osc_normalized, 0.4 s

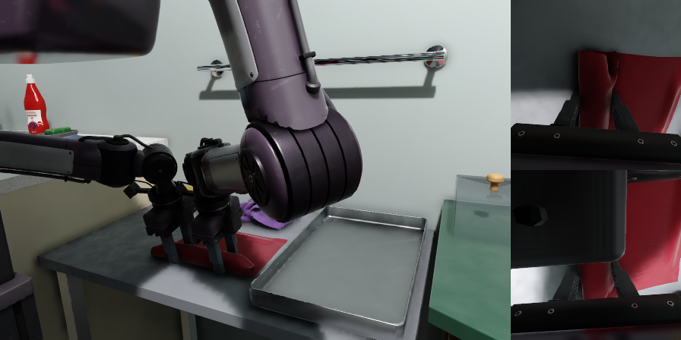R 342 -50 741, 22 0 -98, 98 -2 22, 45. L 342 61 739, 21 0 -98, 98 -3 21, 44. Base. Camera -257 -432 1104, 86 44 -25, 44 -90 -4

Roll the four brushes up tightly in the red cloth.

[-0.036, 0.002, -0.002, 0.001, -0.110, 0.000, 0.35, -0.032, -0.001, 0.004, -0.007, -0.119, -0.002, 0.36, 0.000, 0.000, 0.000]
